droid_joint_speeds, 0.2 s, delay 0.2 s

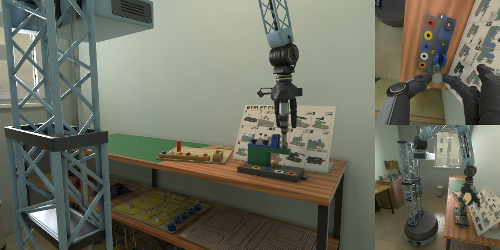R joints 36 65 5 96 -17 17 -34, 635 -360 190, 5 -3 -100, 96 28 4, 20, tips 0 -24 176, 30 99 175, 0 19 178, -30 95 176. Torso joints 893. Base. Camera -396 -732 332, 76 64 -12, 65 -76 -1

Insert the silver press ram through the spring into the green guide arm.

[-0.01, 0.12, -0.02, -0.08, 0.00, -0.04, 0.00, 0.96, 0.000, 0.000, 0.000, 0.000, 0.000, 0.000, 0.000, 0.000, 0.000, 0.000, 0.000, 0.000, 0.000, 0.000, 0.000, 0.00]
